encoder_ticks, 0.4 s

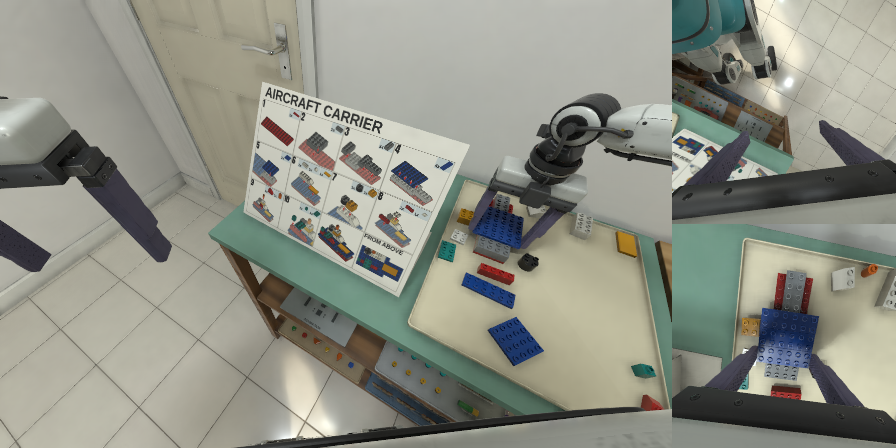R joints 102 63 -116 93 -86 74 62, 469 -391 43, 0 -1 -100, -55 -83 0, 95. L joints 132 61 -108 124 -63 95 -119, 339 250 243, 0 0 -100, 0 100 0, 128. Torso joints 334. Base. Camera 146 -7 498, 64 -6 -77, -9 -100 0
3206,2768,728,3112,1071,2893,2756,95,3551,2739,816,3456,1330,3128,694,128,334,0,0,2048

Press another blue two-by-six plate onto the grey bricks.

3203,2767,728,3110,1071,2891,2755,108,3551,2738,816,3455,1331,3128,694,128,335,0,0,2048
